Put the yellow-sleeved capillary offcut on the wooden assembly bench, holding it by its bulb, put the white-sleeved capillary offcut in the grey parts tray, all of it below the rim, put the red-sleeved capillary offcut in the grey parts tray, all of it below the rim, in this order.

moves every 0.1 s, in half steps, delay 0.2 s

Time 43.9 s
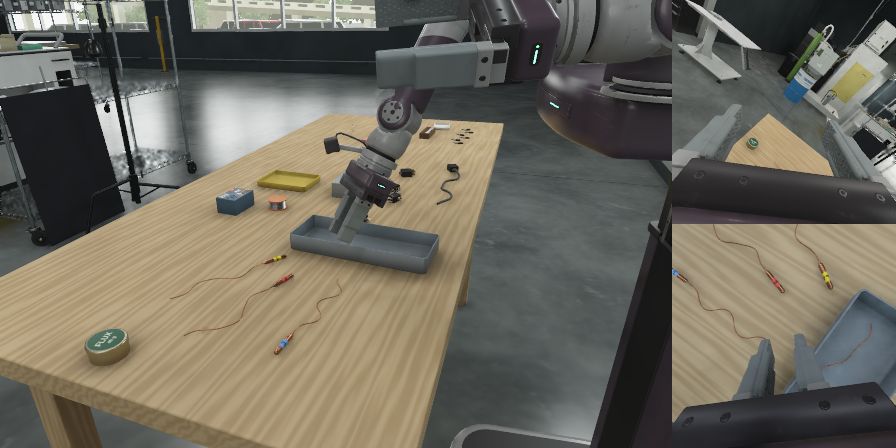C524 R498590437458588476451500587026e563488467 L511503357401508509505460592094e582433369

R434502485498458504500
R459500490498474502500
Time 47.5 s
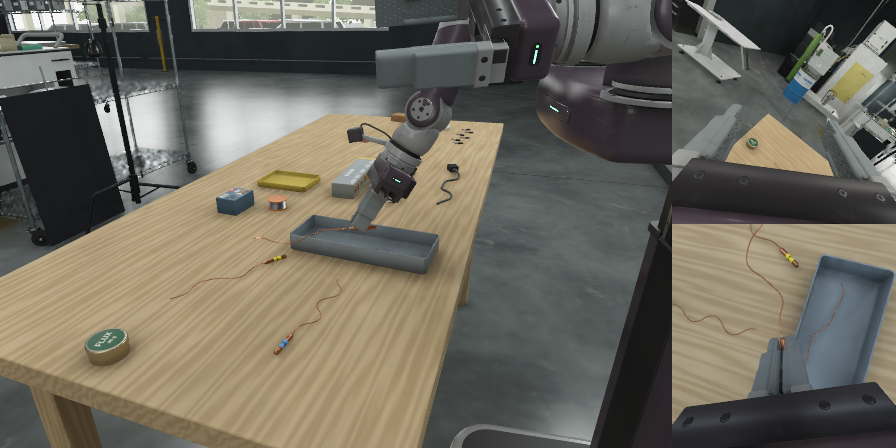C524 R517587446450587501504501600007e574474460 L511503357401508509505460592094e582433369

R574504537502540498500
R547504525502524498500
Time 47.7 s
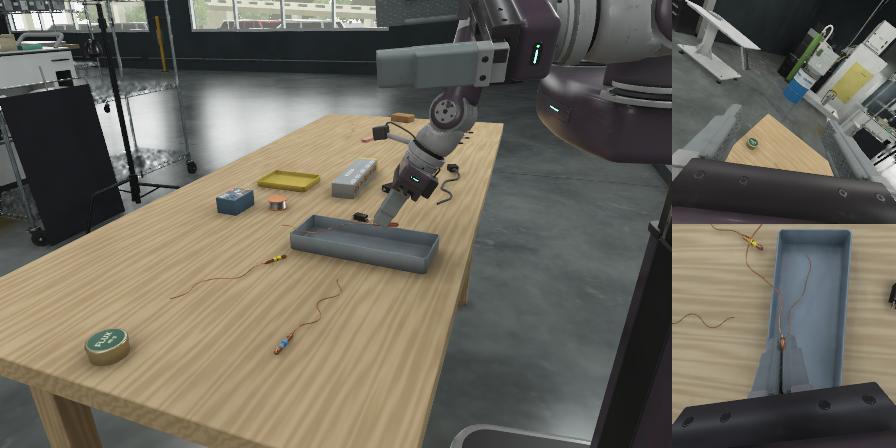C524 R527588451452587511524501597007e577473459 L511503357401508509505460592094e582433369

R521500512500512498500
R507500505500504500500
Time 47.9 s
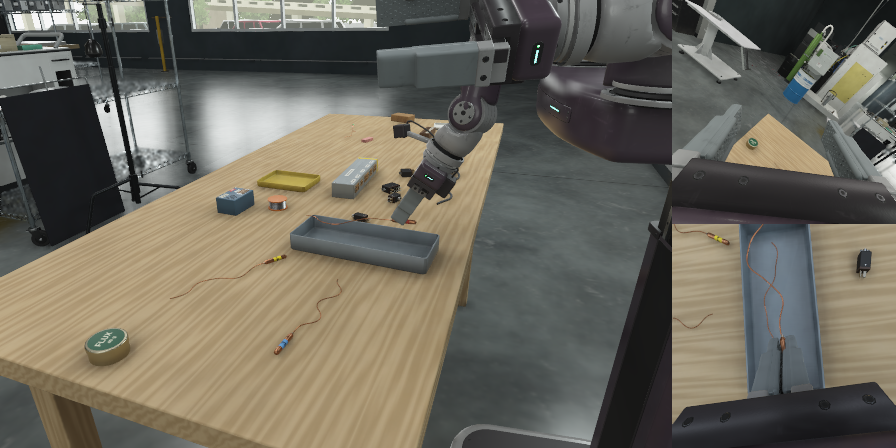C524 R534588455454587517535500594007e579472458 L511503357401508509505460592094e582433369

hold
hold
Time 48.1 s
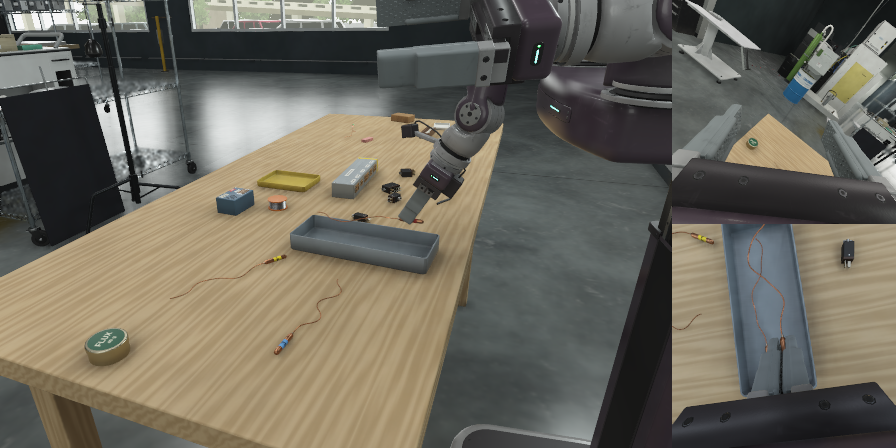C524 R535588455455587518538500592007e579472457 L511503357401508509505460592094e582433369

hold
hold
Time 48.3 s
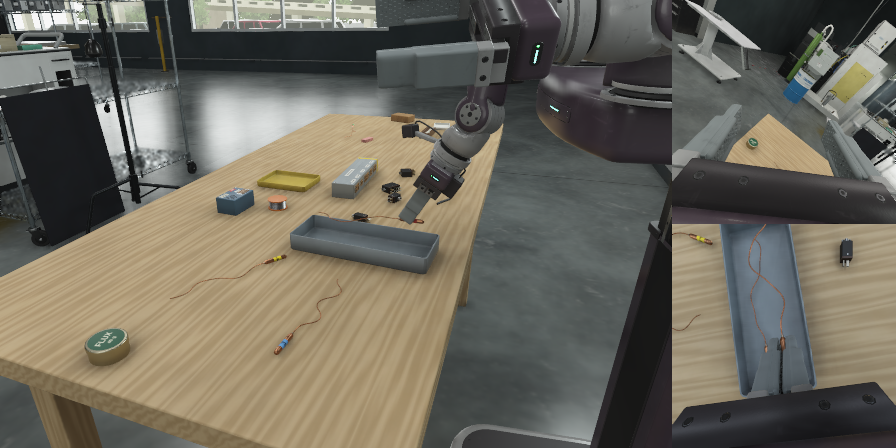C524 R535588455455587519538500592007e579472457 L511503357401508509505460592094e582433369

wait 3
R502528502
R502556502500502500500
R502566500
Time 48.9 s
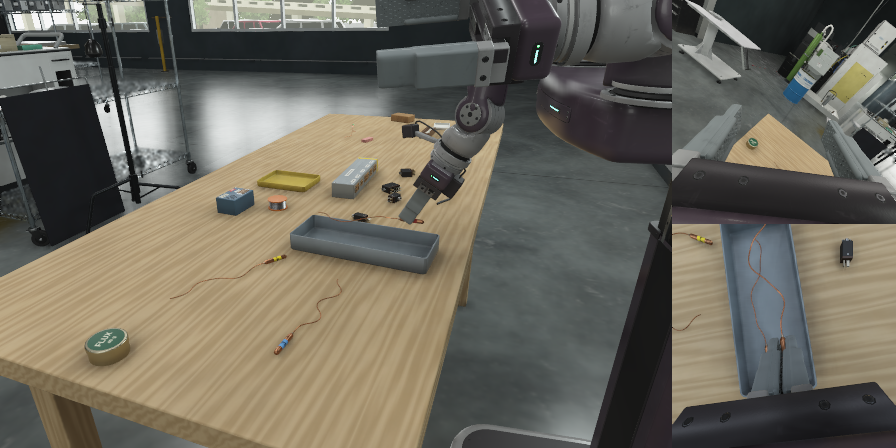C524 R535589455455587519538500592007e578474457 L511503357401508509505460592094e582433369

R502558500498500500500
R502542502
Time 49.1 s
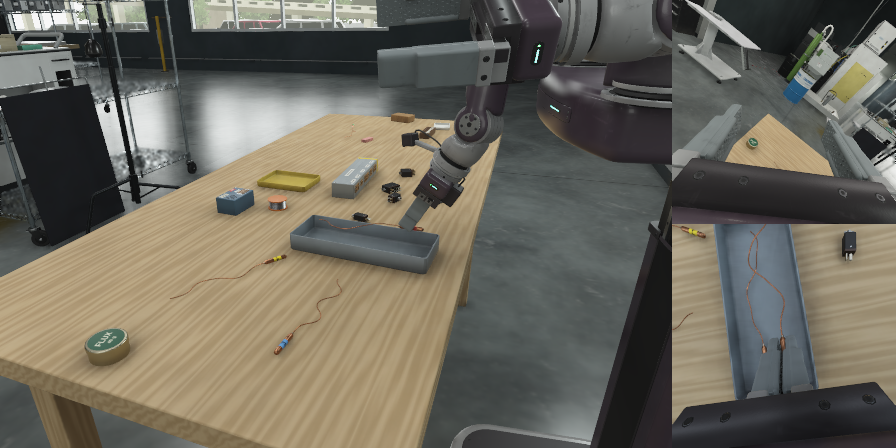C524 R535596455455587520539499592007e577481456 L511503357401508509505460592094e582433369

R502524502
R502510502
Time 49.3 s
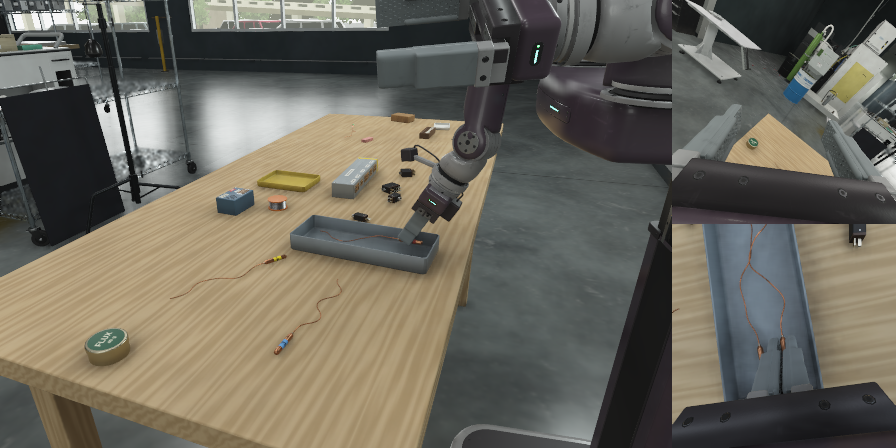C524 R535602455456587519539500592007e577485456 L511503357401508509505460592094e582433369

hold
hold
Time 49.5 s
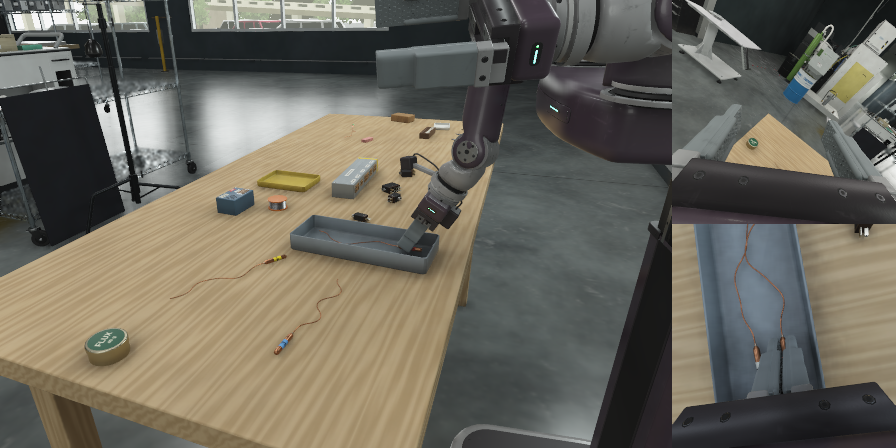C524 R535604455455587519539500592007e577487456 L511503357401508509505460592094e582433369

hold
R502502502500500500513
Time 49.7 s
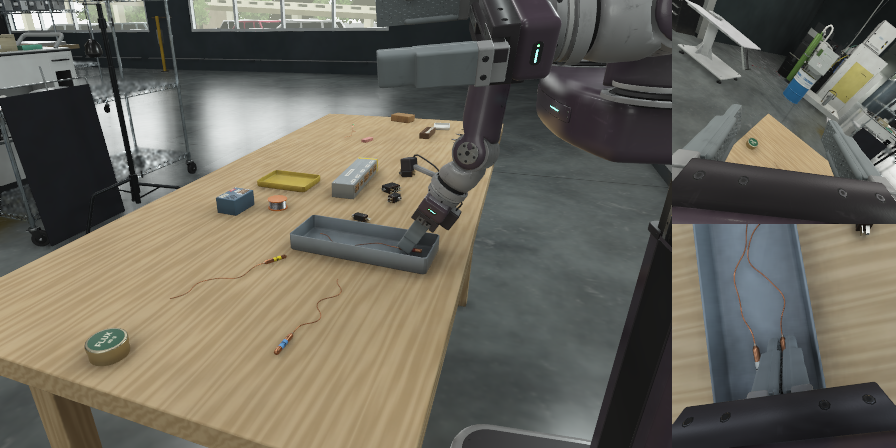C524 R535604455455587519539500592007e577487456 L511503357401508509505460592094e582433369

hold
hold
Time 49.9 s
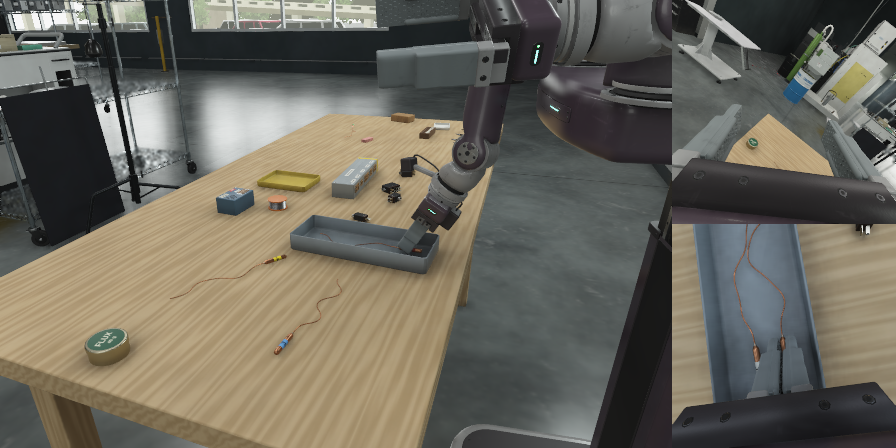C524 R535604455455587519539500592007e577487456 L511503357401508509505460592094e582433369

hold
R500482502
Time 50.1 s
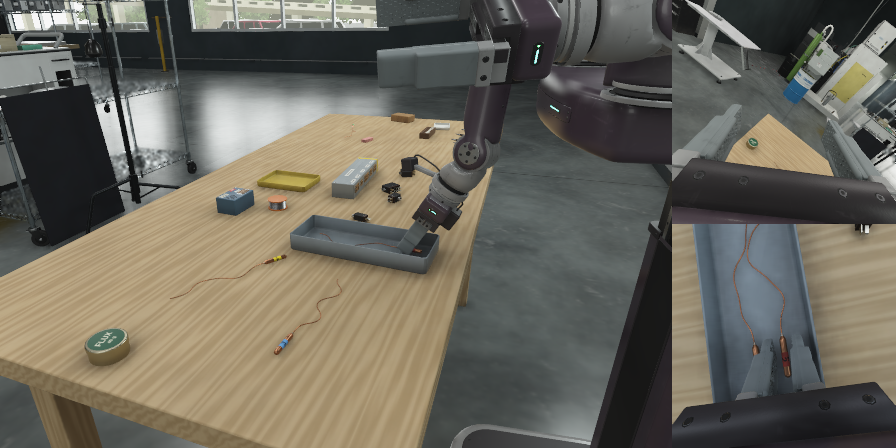C524 R535604455455587519539500592020e577487456 L511503357401508509505460592094e582433369

R500448502e500448500 Le500500502
R508412497
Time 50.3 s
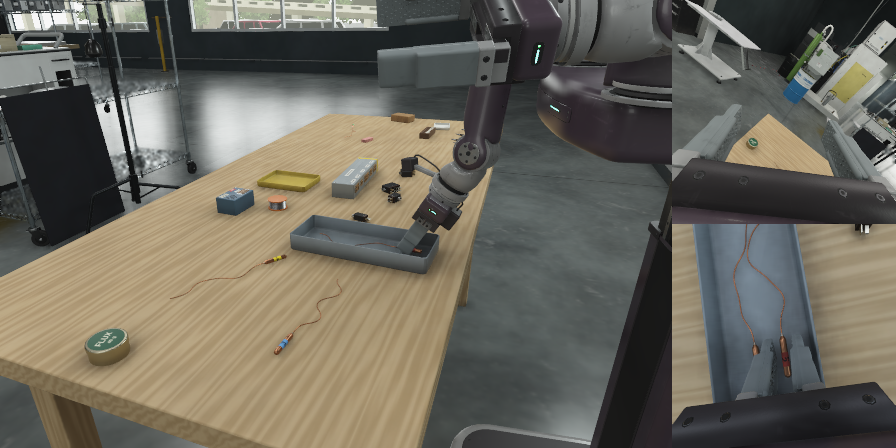C524 R535603455455587519539500592020e577486456 L511503357401508509505460592094e582433369

R521388492
R533392489
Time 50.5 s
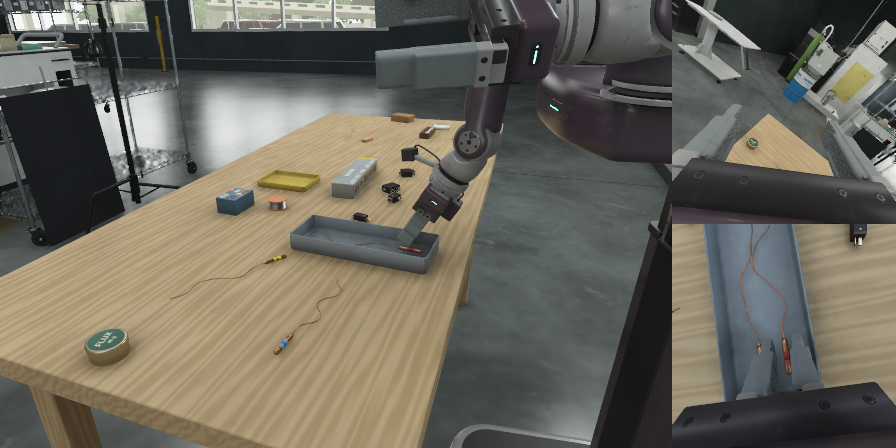C524 R536594455455587519539500592020e578477456 L511503357401508509505460592094e582433369

R535414488
R525446493
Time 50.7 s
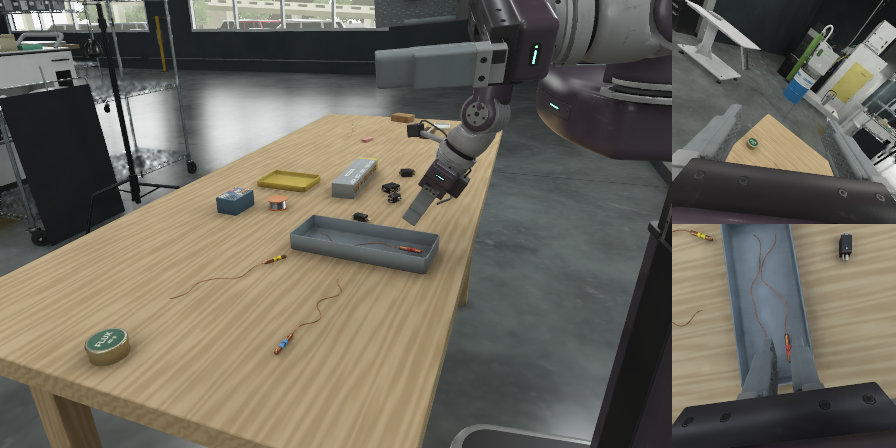C524 R539582453455587518539501592020e582466456 L511503357401508509505460592094e582434369

R512476499
hold
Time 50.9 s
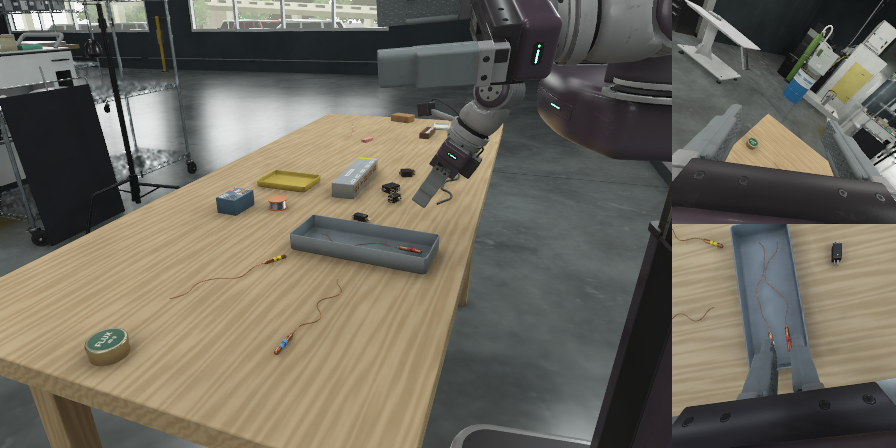C524 R542576452455587518539501592020e585460457 L511503357401508509505460592094e582434369

hold
hold
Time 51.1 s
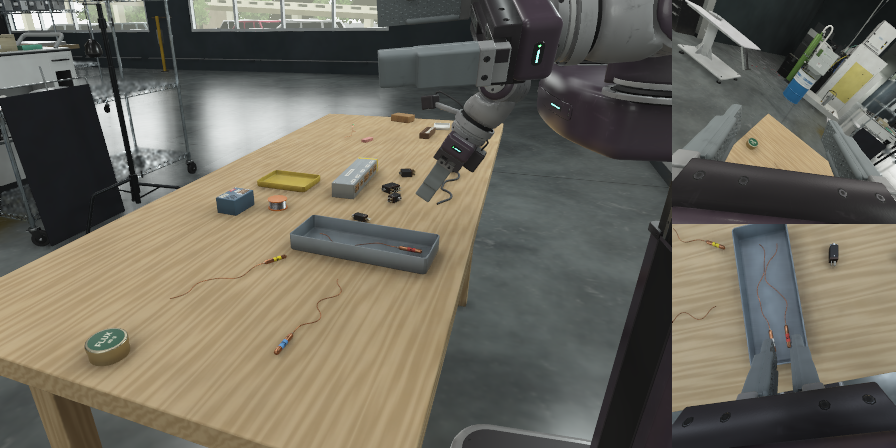C524 R542575452455587519539500592020e585459456 L511503357401508509505460592094e582433369

hold
hold
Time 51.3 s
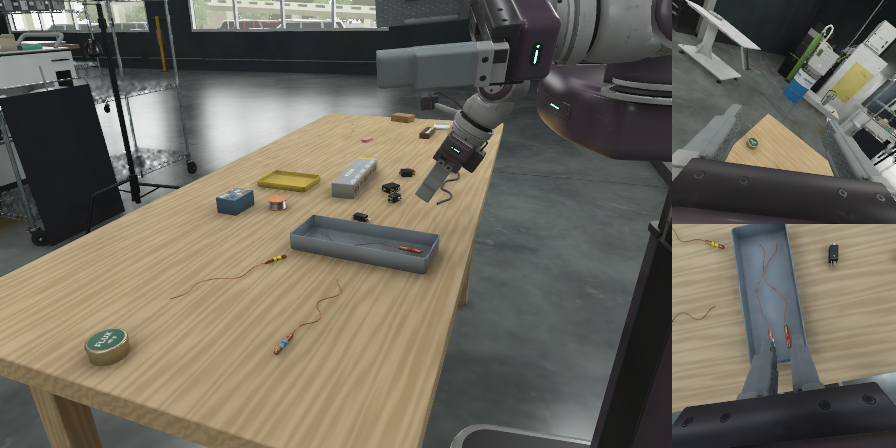C524 R542575452455587519539500592020e585459456 L511503357401508509505460592094e582433369

hold
hold
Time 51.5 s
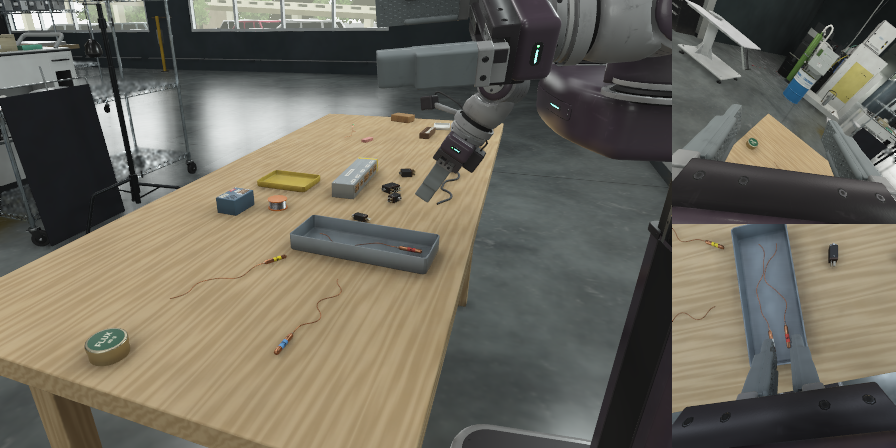C524 R542575452455587519539500592020e585459456 L511503357401508509505460592094e582433369

hold
hold
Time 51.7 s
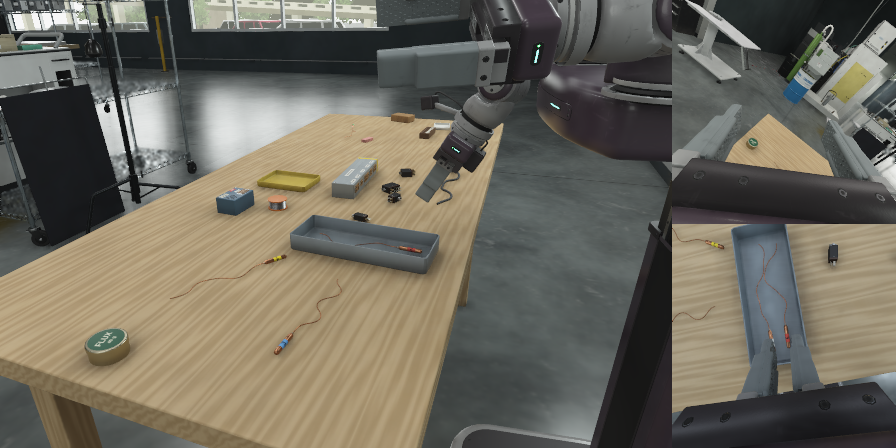C524 R542575452455587519539500592020e585459456 L511503357401508509505460592094e582433369

hold
hold
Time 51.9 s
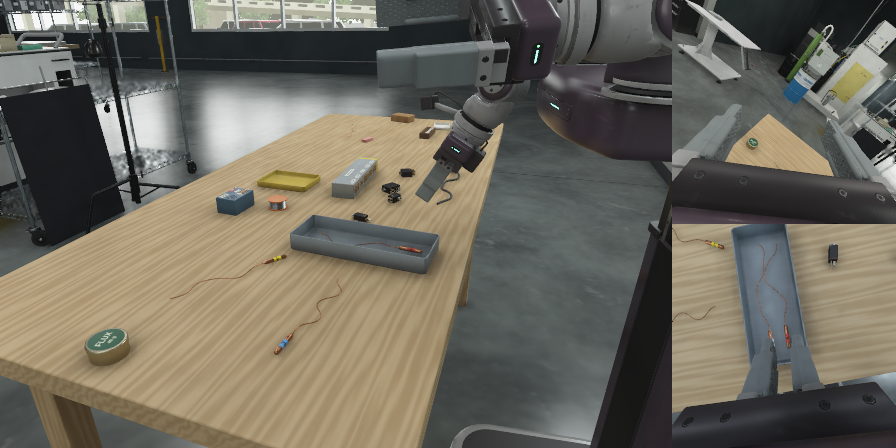C524 R542575452455587519539500592020e585459456 L511503357401508509505460592094e582433369

done
